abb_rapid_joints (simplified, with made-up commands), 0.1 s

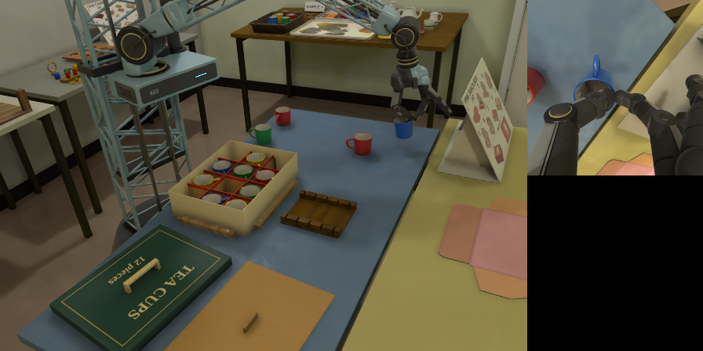R joints -35 62 -8 56 12 53 -22, 847 495 116, 11 11 -99, 67 73 16, 0, tips 0 -12 174, 30 104 172, 0 8 176, -30 108 170. Torso joints 494. Base. Camera 1525 -778 767, -64 56 -52, 69 72 -8
MoveAbsJ [-35.2,62.1,-8.1,56.5,11.5,53.2,-21.6], v10, fine, tool0;
g_MoveTo 0.0;
Set_thumb [0.0,-11.9,174.3];
Set_index [30.3,103.9,172.0];
Set_middle [0.0,7.7,175.7];
Set_ring [-30.3,107.8,170.2];
Set_torso [494.0];
Set_base [0.0,0.0,0.0];

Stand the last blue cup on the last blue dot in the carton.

MoveAbsJ [-37.0,57.9,-11.5,59.3,12.3,54.9,-11.2], v300, fine, tool0;
Set_thumb [0.0,7.6,164.6];
Set_index [30.3,98.1,175.1];
Set_middle [0.0,-21.1,159.2];
Set_ring [-30.3,103.8,172.7];
